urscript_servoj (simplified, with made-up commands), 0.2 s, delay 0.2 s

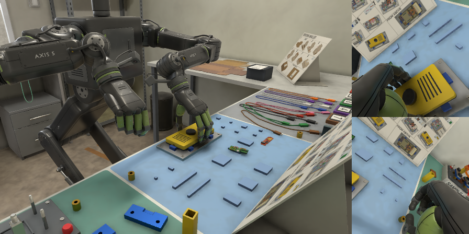R joints 67 78 -62 136 56 -83 68, 401 -300 103, 0 0 -100, 98 -20 0, 0, tips 18 36 106, 19 58 107, 6 44 74, -10 40 66, -21 39 60. L joints 83 7 -93 101 45 -84 87, 451 -95 33, -1 -1 -100, -98 19 1, 68, tips 15 -7 124, 21 -90 125, 4 -91 125, -13 -91 121, -27 -88 109. Torso joints 329. Base. Camera 765 -709 388, -47 79 -40, 86 51 1
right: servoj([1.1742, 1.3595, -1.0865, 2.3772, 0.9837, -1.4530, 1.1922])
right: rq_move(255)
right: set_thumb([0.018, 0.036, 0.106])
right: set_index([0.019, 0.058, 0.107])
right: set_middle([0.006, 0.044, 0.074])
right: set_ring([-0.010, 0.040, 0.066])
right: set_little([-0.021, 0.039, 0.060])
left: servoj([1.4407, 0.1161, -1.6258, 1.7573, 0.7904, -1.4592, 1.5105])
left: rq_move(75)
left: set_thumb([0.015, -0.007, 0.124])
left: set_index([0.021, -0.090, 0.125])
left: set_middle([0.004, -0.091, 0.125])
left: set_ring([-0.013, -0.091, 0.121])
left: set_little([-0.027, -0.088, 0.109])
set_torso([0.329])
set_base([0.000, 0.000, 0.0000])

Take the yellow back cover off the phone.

right: servoj([1.1747, 1.3596, -1.0862, 2.3795, 0.9834, -1.4549, 1.1937])
right: set_thumb([0.018, 0.035, 0.106])
right: set_index([0.018, 0.057, 0.107])
right: set_middle([0.006, 0.044, 0.075])
right: set_ring([-0.010, 0.041, 0.066])
right: set_little([-0.020, 0.039, 0.060])
left: servoj([1.4542, 0.1195, -1.6099, 1.7675, 0.8053, -1.4754, 1.5077])
left: rq_move(115)
left: set_thumb([0.021, -0.069, 0.100])
left: set_index([0.020, -0.053, 0.119])
left: set_middle([0.004, -0.070, 0.122])
left: set_ring([-0.012, -0.081, 0.121])
left: set_little([-0.027, -0.085, 0.109])
set_base([0.000, 0.000, 0.0001])
